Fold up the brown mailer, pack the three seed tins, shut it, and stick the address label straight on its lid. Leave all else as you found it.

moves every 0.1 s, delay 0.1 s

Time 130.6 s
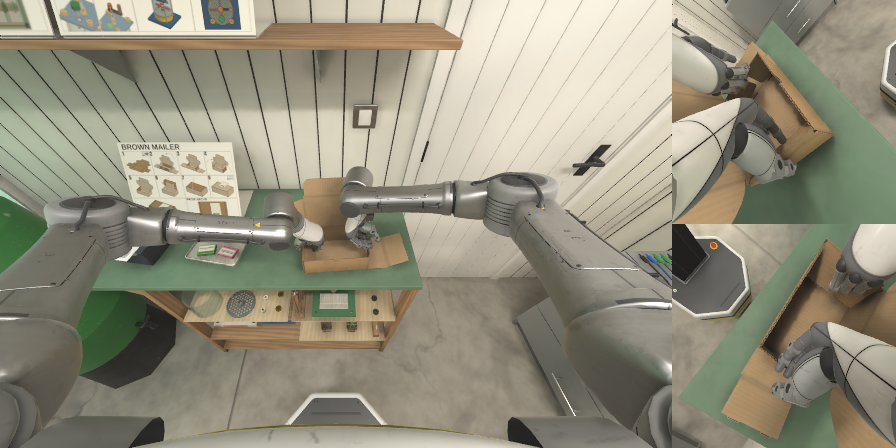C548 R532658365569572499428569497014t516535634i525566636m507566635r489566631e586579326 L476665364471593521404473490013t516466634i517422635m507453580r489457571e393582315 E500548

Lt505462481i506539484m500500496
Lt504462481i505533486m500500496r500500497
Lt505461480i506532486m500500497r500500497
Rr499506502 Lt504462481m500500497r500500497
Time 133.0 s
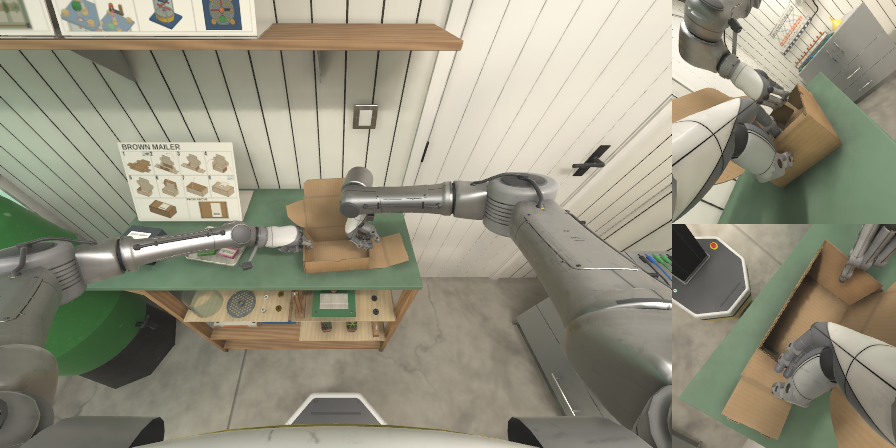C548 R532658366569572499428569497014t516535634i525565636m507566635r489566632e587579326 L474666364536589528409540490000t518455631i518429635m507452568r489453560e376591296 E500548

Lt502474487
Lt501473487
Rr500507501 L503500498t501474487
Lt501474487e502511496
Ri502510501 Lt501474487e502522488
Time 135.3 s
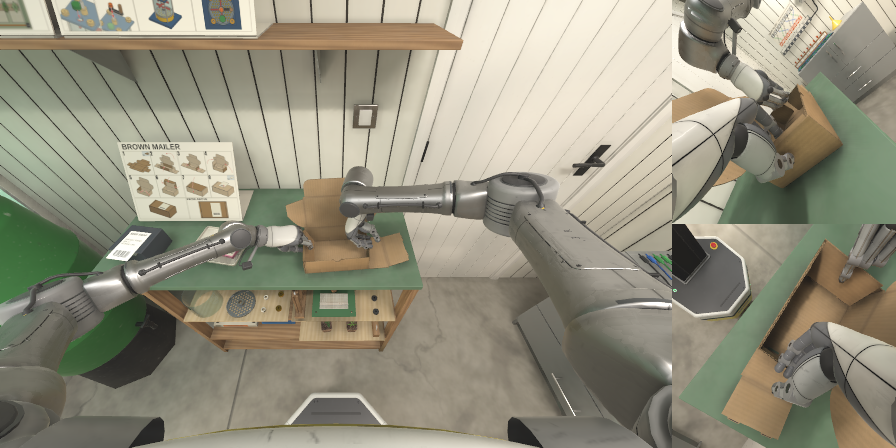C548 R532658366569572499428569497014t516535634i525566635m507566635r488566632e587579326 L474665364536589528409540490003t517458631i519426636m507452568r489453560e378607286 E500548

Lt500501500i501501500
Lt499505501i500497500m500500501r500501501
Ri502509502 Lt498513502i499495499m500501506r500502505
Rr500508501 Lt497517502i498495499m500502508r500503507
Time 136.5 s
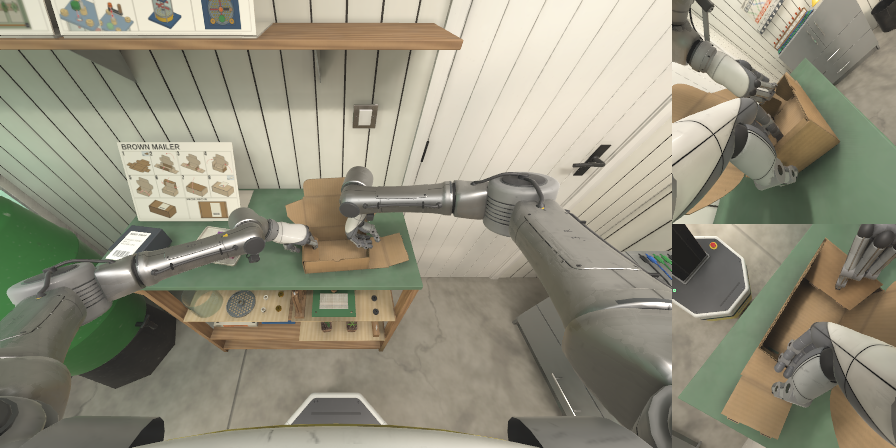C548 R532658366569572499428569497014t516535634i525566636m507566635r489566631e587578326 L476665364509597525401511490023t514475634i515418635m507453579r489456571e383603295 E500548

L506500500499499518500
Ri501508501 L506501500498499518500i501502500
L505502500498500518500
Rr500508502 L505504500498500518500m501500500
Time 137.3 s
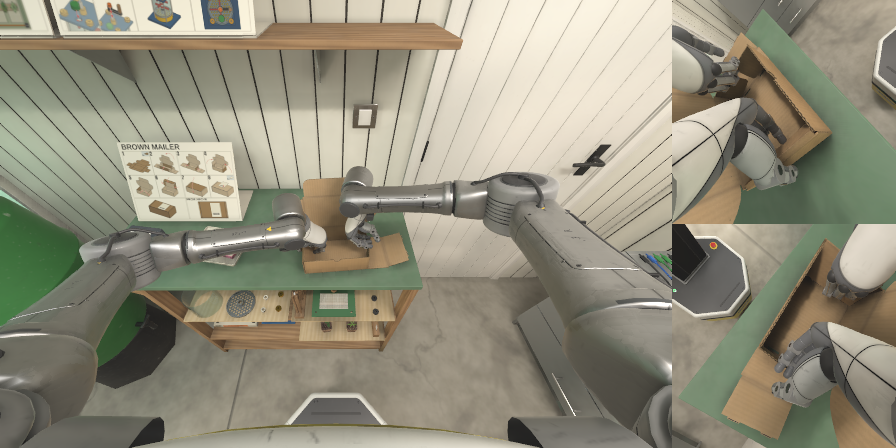C548 R532658365569572499428569497014t516535634i525566636m507566635r489566631e586578326 L477668364459589520409460490022t514475634i516420635m507453581r489456571e401600311 E500548

hold
Lt501492499i501507500m499500499r500500499
Li501506499m500500497r500500498
hold
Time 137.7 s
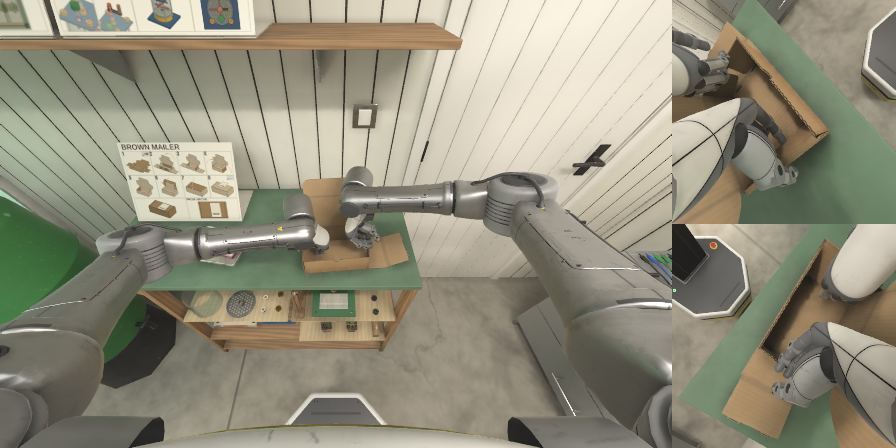C548 R532658366569572499428569497014t516535634i525566635m507566635r489566631e586578326 L477669364453586519411455490021t514474634i517421635m507453580r489456570e403600312 E500548

Rr499508502 Lt500492499i500507499m500500497r500500498
Lt501492498i501508499
Lt500491498i501509499m500500498r500499498
Ri501508502 Lt500490498i501510498
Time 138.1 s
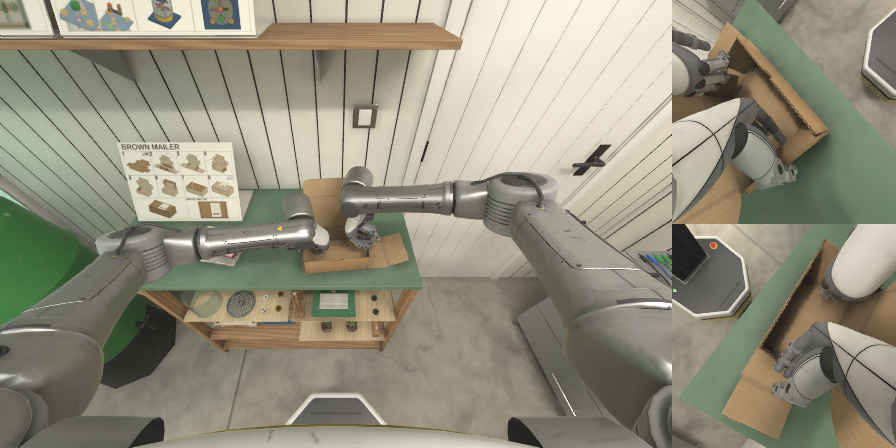C548 R532658365569572499428569497014t516535634i525566635m507566635r489566631e586578326 L477669364454587519411455490019t515472633i516422635m507453576r489456567e403600312 E500548

Lt500490498i501512498
Lt500489498m500500499
Lt500488497i502513497r500500499
Lt500487497i502514497m500500499
Lt500486497i502516497
Lt500486497i502517496m500500499r500500499
Lt500485497i502518496
Lt500484496i502519495m500500499
Lt500483496i503520495r500500499
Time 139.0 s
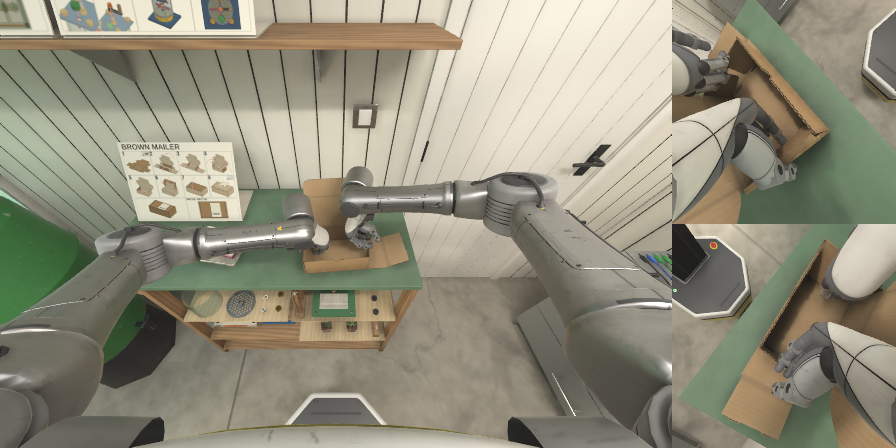C548 R532658365569572499428569497014t516535634i525566635m507566635r489566631e586578326 L477669364454587519411455490016t515470633i516423635m507453573r489455565e403600312 E500548

Ri502507502 Lt500482495i503521494m500500499
L501500499500500499500t500481495i503522494
L500500499500500497500t500480494i503523493m500500499
L499499499501500496500t500480494i504524493r500499499
L499499499501500495500t500479494i504523493m500500499
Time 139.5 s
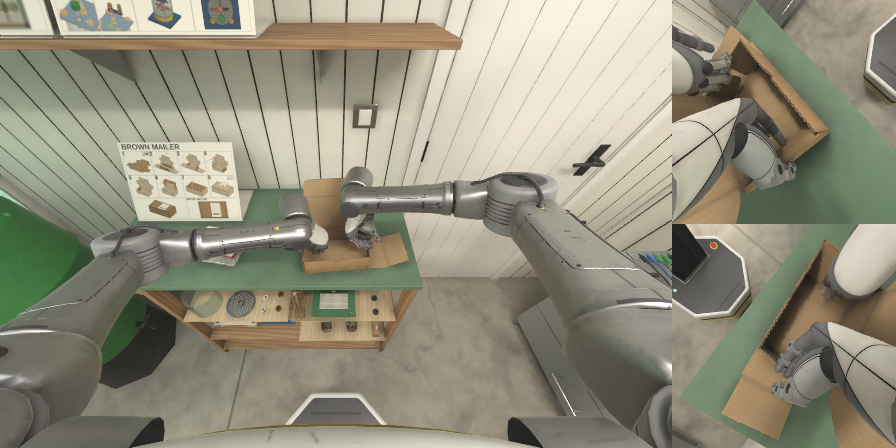C548 R532658365569572499428569497014t516535634i525565636m507566635r489566631e586578326 L477669364459589520409460490013t516469632i516426634m507453572r489455564e401600311 E500548

L498499499501500494500t500477493i504525492
Ri501508501 L498499499501500494500t501475492i504526491
L498499499501500494500t501474491i504526491m500500499r500500499
L498499499501500494500t501473490i504527490
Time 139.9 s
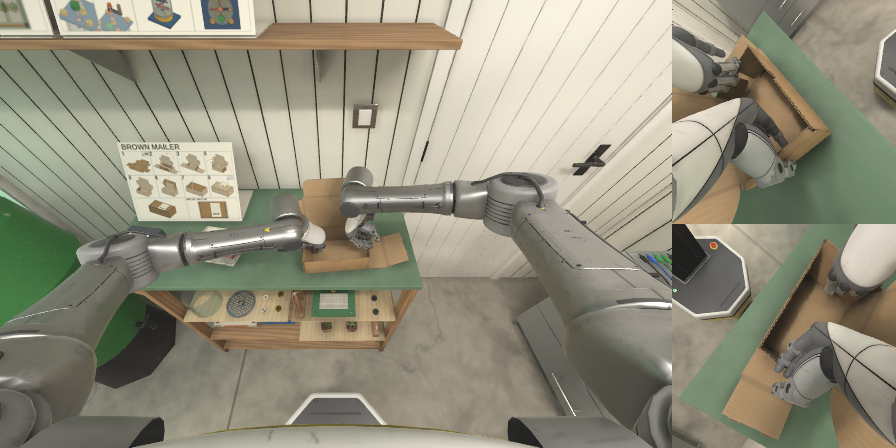C548 R532658365569572499428569497014t516535634i525565635m507566635r489566631e586578326 L477668364468592521405469490010t516466633i517428634m507453571r489454563e396601307 E500548

Ri501508502 L498500499500500494500t501472489i504529489
L497500499500500494500t501471489i505529489m500499499
L498500499501500495500t501470488i505530488r500500499
Rr499507502 L498500499501499497500t501470487i506532486
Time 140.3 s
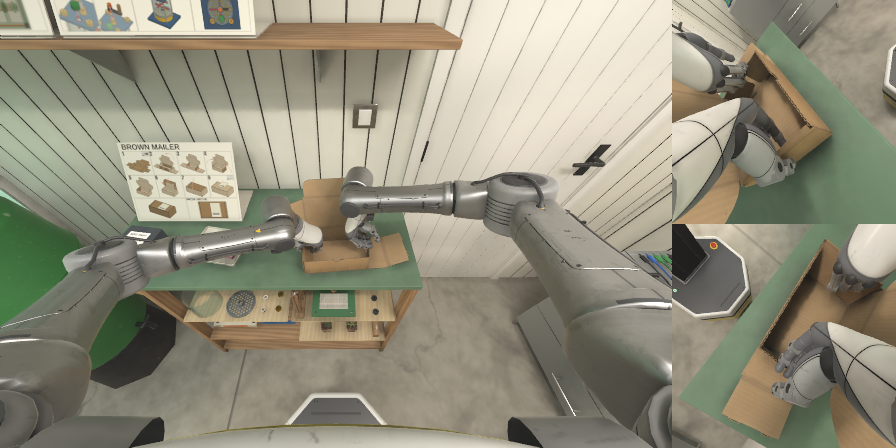C548 R532658365569572499428569497014t516535634i525566635m507566635r489566631e586578326 L476668364476594522403477490008t516464633i519429635m507452570r489454562e393602304 E500548

L499501498500500498500t501469487i503534485
Lt501468486i501535484m500500499
L499501499t502467486i504535484r500499499
Lt502466484i504535483
Lt502468485i505534484m500500499
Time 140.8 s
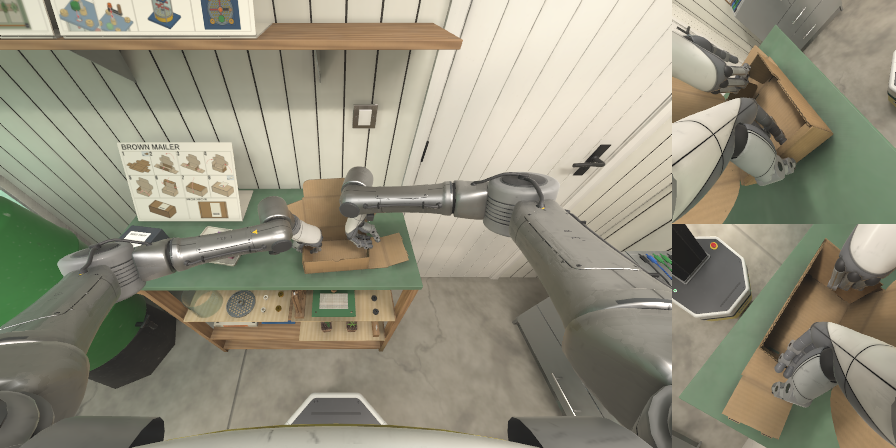C548 R532658365569572499428569497014t516535634i525566635m507566635r489566631e586579326 L476668364477595522403479490007t516464633i518430634m507452569r489454561e392602304 E500548

Ri502508502 Lt501474490i504527489r500500499
Lt499481494i503521493
L500502499500499502500t499486496i501517495
L501503499500500504500t499489497i499514496
L501504500499500505500t498490497i500512496
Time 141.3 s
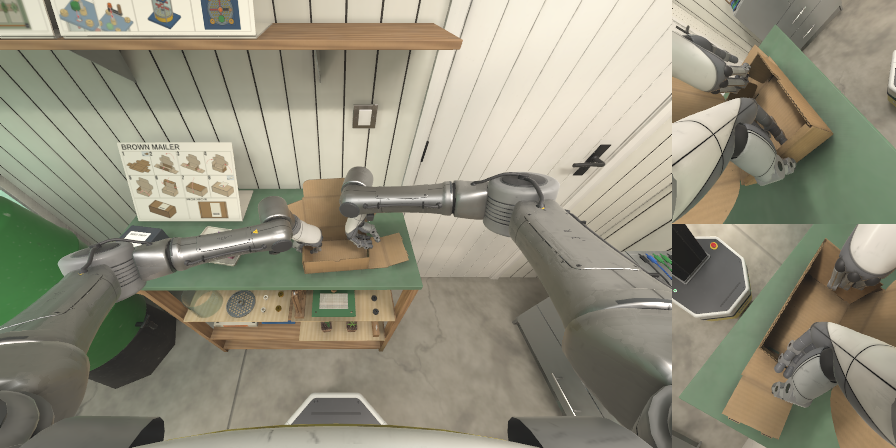C548 R532658366569572499428569497014t516535634i525565635m507566635r488566631e586579326 L476668364476594522403477489008t516465633i518430635m507452568r489454560e393602305 E500548

L502505500499500506500t498491497i500510497
Rr500507502 L502505500499500506500t499491498i501509498
L501505500499500505500t498491498i501506499
Ri501509502 L501505500499500504500t499490498i501505499
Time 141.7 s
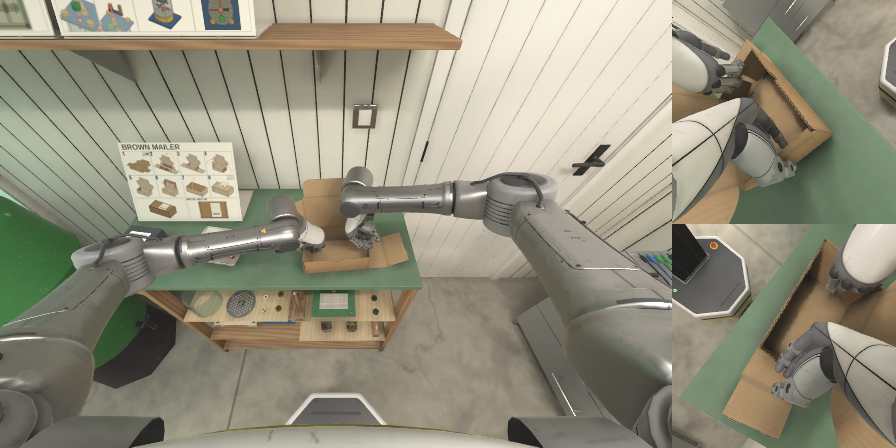C548 R532658366569572499428569497014t516535634i525565635m507566635r489567631e586579326 L477668364468592521405470490011t515469634i517432634m507452568r489454560e397601308 E500548

L501506500500500504500t499490498i501504500
Lt499490498i501503500
Lt499489498
L499505500t499489498i500502500
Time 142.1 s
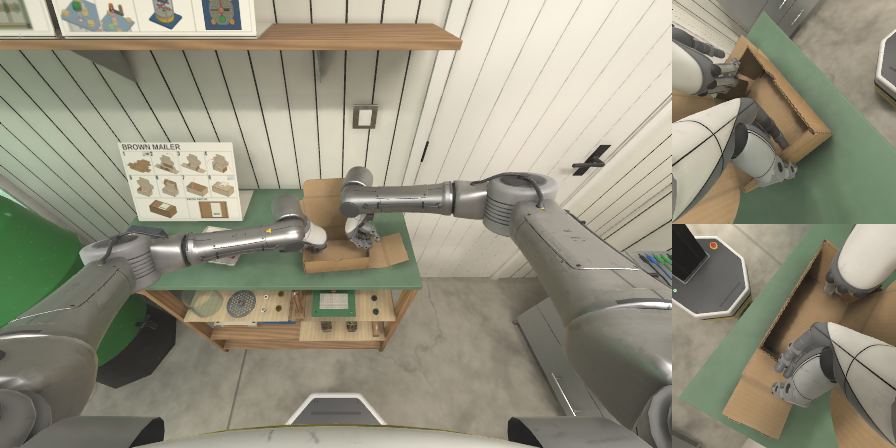C548 R532658366569572499428569497014t516535634i525566636m507566635r489567632e586579326 L478669364465591521406467490012t515470635i517432634m507452568r489454560e398601309 E500548

Lt499489498
Ri502508502r499506502 Lt500484496i501505499r500500501
Lt501472490i503517494m500500502r500501502
Lt503459482i505530487
Lt504457480i506533484m500500501r500499500
Rr500506501 Lt504458480m500500499r500499499
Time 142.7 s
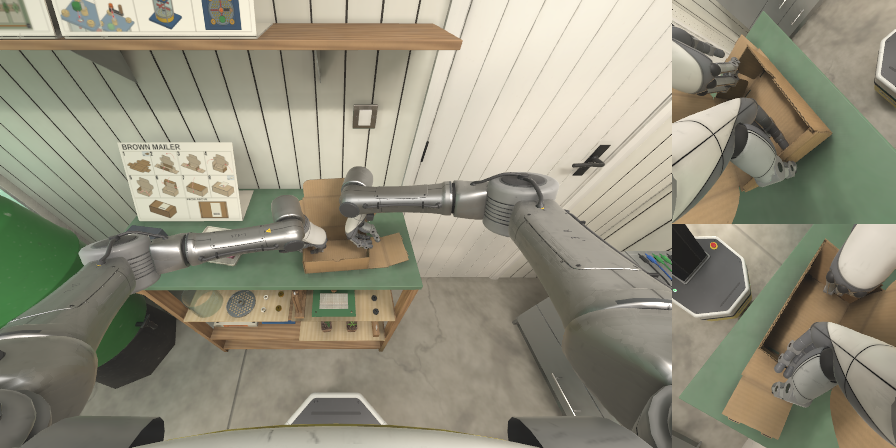C548 R532658366569572499428569497014t516535634i525565636m507566635r489567632e586579326 L477669364466591521406467490009t516467634i518433634m507452570r489455562e398601309 E500548

Ri502509502 Lt504459481
L501504500499500502500t503460481m500499498r500500499
Lt503460481i506533484
Rr499505502 Lt503460481
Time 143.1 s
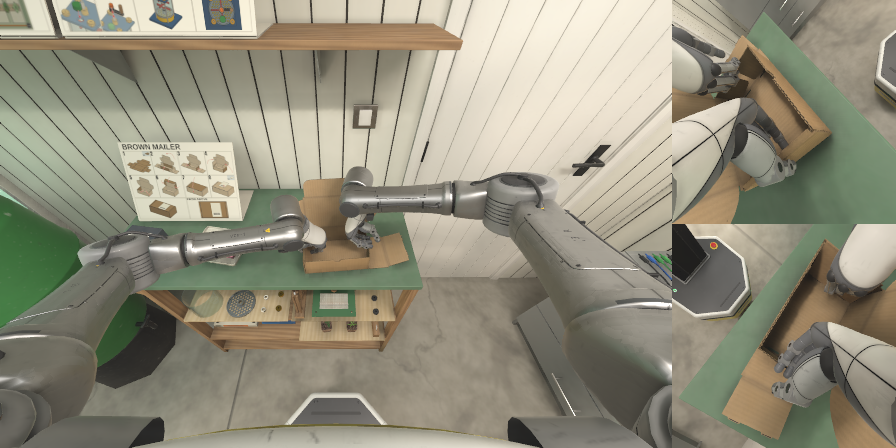C548 R532658366569572499428569497014t516535634i525565636m507566635r489567631e586579326 L477669364466592521406467490009t516467633i517433634m507451568r489453561e398601309 E500548

Lt503460481
Lt503460481
Rr499505501 Lt503460481
Ri501510501 Lt503460481
Lt503460481
L502504499t503460481
Lt503460481
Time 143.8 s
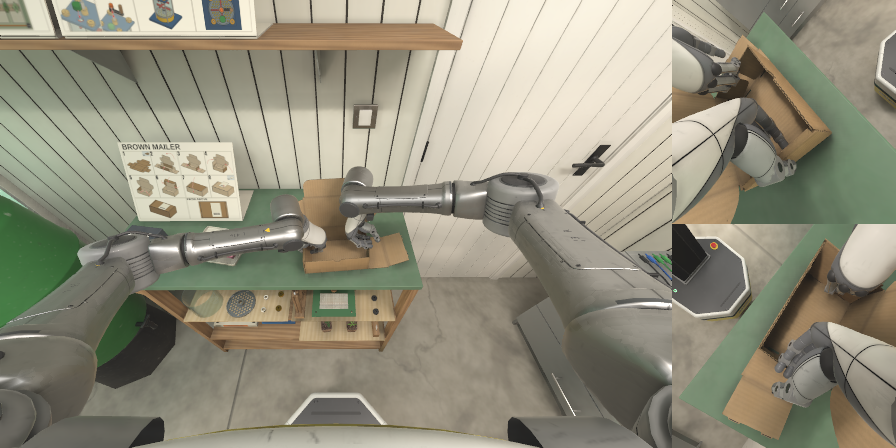C548 R532658366569572499428569497014t516535634i525566635m507566635r488567631e587579326 L477669364466592521406468490009t516467633i517433634m507451567r489453560e398601308 E500548

Rr500504502 Lt503460481
Ri502510503 Lt503460481
Lt503460481
Lt503460481
Lt503460481
Ri502509502r499505501 Lt503460481
Lt503460481
Lt503460481
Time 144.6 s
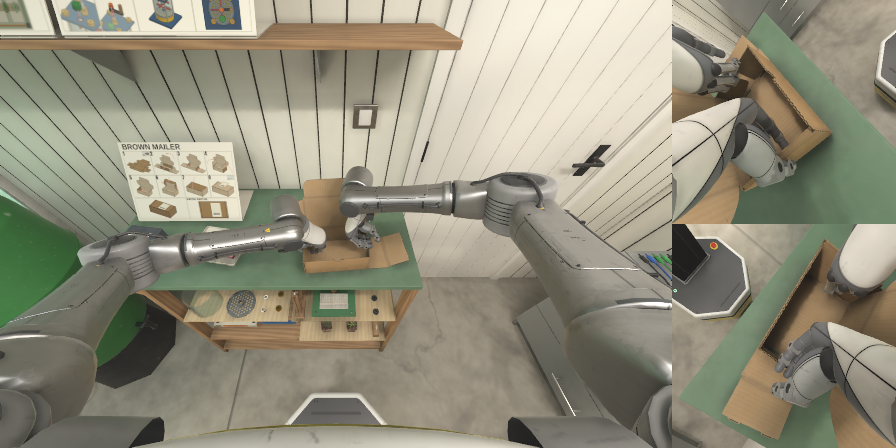C548 R532658366569572499428569497014t516535634i525565635m507566635r489566632e587579326 L477669364466592521406468490009t516467633i517433634m507451567r489453560e398601308 E500548

Lt503460481
Rr499504501 Lt503460481
L502503499500500501500t503460481
L501503499500500499500t503460481
L501503499500500497500t503460481
Ri502510502r500505501 L500502499500500496500t503459480
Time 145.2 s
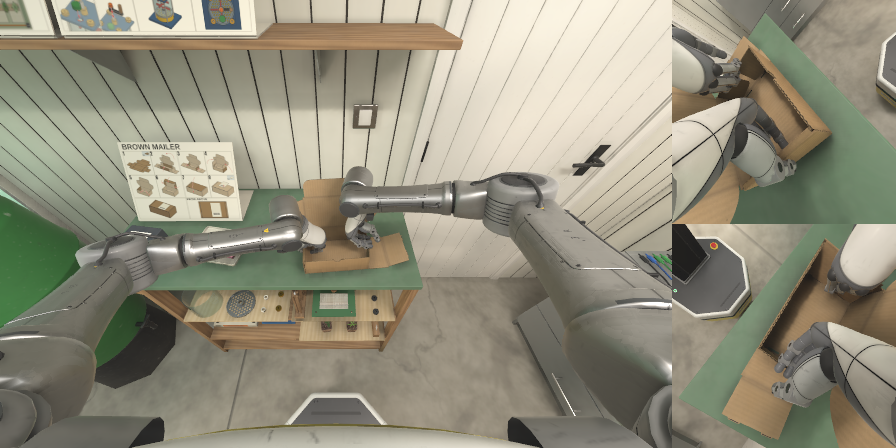C548 R532658366569572499428569497014t516535634i525565635m507566635r488566631e586579326 L477669364469593521405470490008t516467633i517433634m507451567r489453560e396602307 E500548

L500502499500500496500t503459480
L500502499501500495500t503459480
L500501499501500494500t502460481
L499501499501500494500t502460481
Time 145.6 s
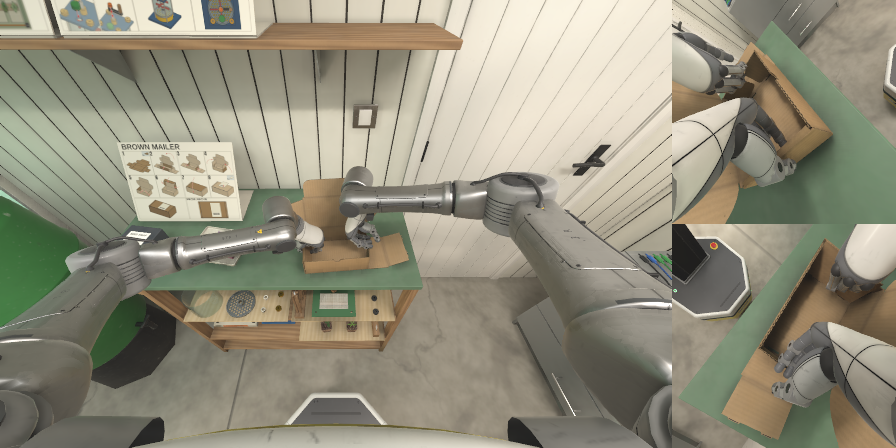C548 R532658366569572499428569497014t516535634i525565635m507566635r489566631e586579326 L477668364476595522403478490007t516466633i518434634m507451567r489453560e393602304 E500548

L500501499501500494500t502461481
L500501499500500494500t502461481
L500500499500500494500t502462481
L500500499501500493500t502463482i506534483
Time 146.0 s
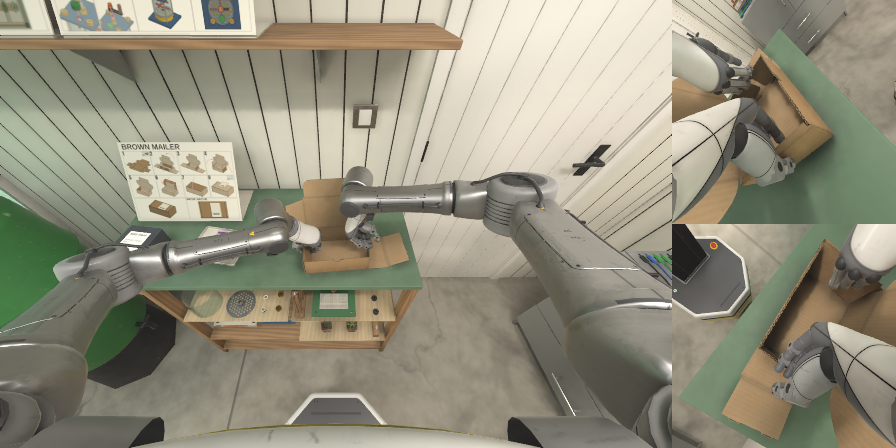C548 R532658366569572499428569497014t516535634i525565635m507566635r489566631e587579326 L477668364484596523401486489006t516464633i518433634m507451567r489453560e390603301 E500548

L500500499501500493500t502463482
L500500499501499493500t502463482
L500500499501499493500t501464482
L500500499501500493500t501464482
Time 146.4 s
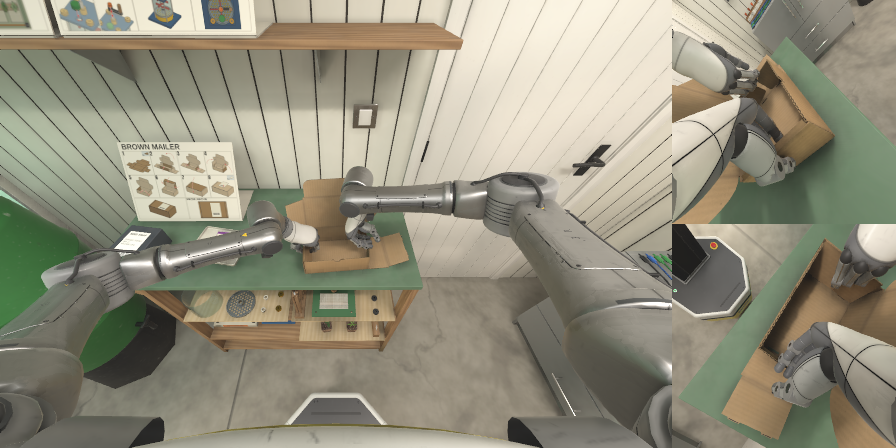C548 R532658365569572499428569497014t516535634i525565635m507566635r489566631e587578326 L476668364493597524401496489005t516463632i517433634m507451567r489453560e387604298 E500548

Rr500505502 L500500499501500494500t501464483
L500500499501500495500t501464483
L500500499500500495500t501464483
Rr499505502 L500500499500500495500t501464482
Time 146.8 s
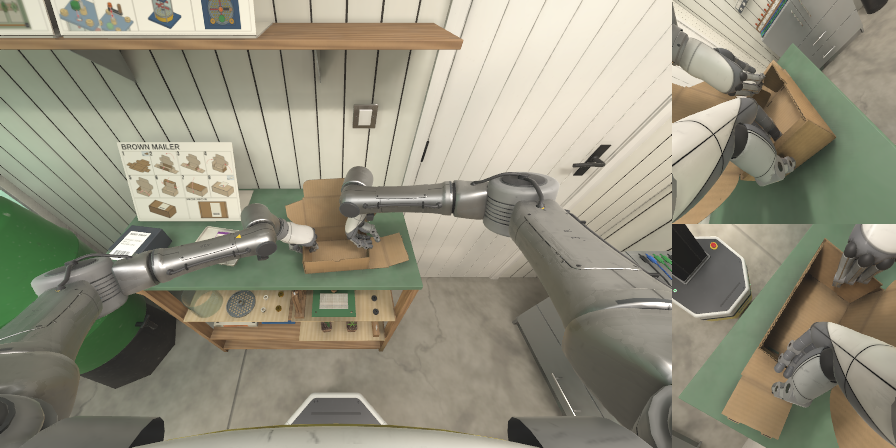C548 R532658366569572499428569497014t516535634i525566636m507566635r489566631e586578326 L476668364500597525401503489005t516463632i517434634m507450567r489453560e385604296 E500548

Lt501464482
Lt500465483
Lt500465483
Lt500465483
Lt500471487i505528487
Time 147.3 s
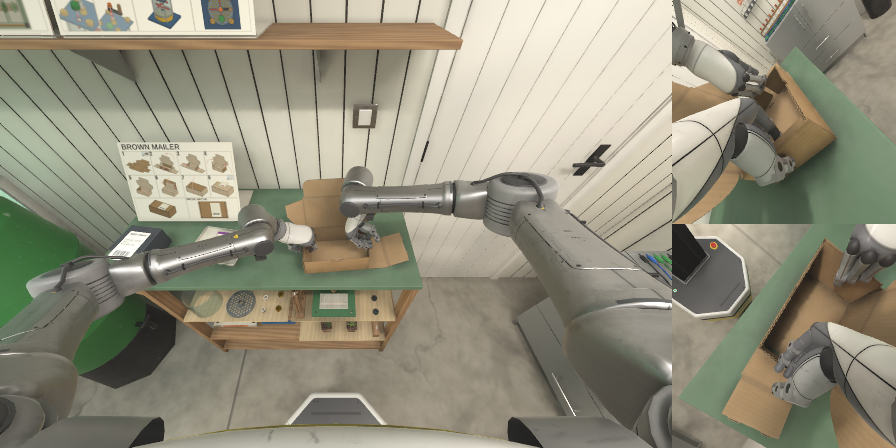C548 R532658366569572499428569497014t516535634i525566636m507566635r489566632e586578326 L476668364503597525401506489005t517463632i517434634m507450567r489453560e384604295 E500548

Lt500488496i502511496
Lt500501500i499500500
Li499500500
Li500501500
L500500499t500500499i500501500
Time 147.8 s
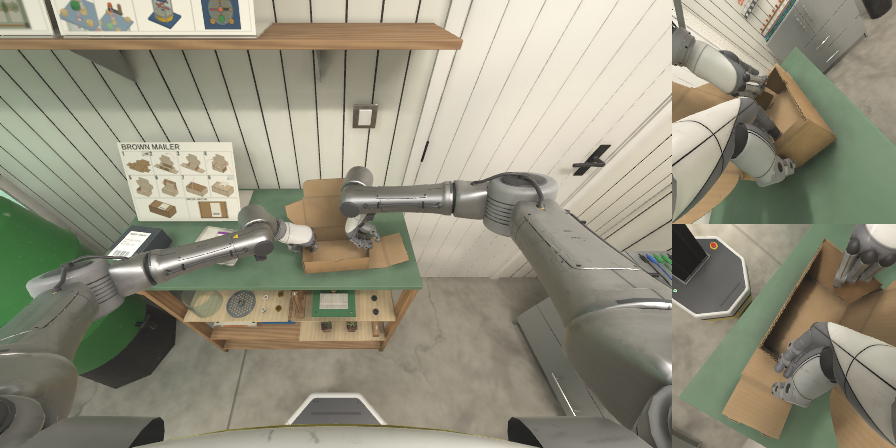C548 R532658366569572499428569497014t516535634i525566636m507566635r489566632e586578326 L476668364503597524401506489009t516466633i517431635m507451567r489453560e384604295 E500548

Lt500502500i500499500m500500501r500500501
Rr500506501 Lt499507500i500495499m500501503r500501503
Lt499509501i500493500m500500506r500501506
Lt499506501i500492500m499502512r500501506
